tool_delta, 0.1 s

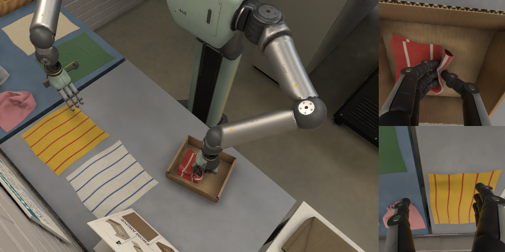R -428 1075 756, 0 100 -1, 76 -1 -65, 126, tips 0 -76 145, 23 74 146, 0 74 146, -23 74 147. L 161 1171 479, 0 100 0, 89 0 -45, 0, tips 0 7 144, 23 -13 147, 0 -11 149, -23 -13 146. Base. Camera 1202, 7 86 50, 100 -8 0

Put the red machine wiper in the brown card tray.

R500500500500500500500t500500500i500501500r500500500 L500506501500500500500t500489494i500500500m500515494r500501500 B500500500
